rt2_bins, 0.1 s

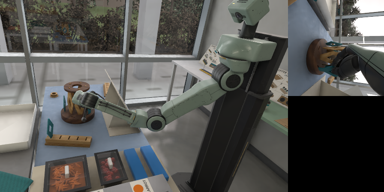R 585 -530 888, -58 -51 -63, 57 -81 14, 0, tips 19 47 148, 31 64 150, 8 65 150, -13 51 68. Base. Camera 917 480 1486, -54 -72 -44, -83 55 11

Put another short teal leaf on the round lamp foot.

0 129 126 127 127 128 128 255 128 128 128 128 128 128 128 128 128 128 128 128 128 128 128
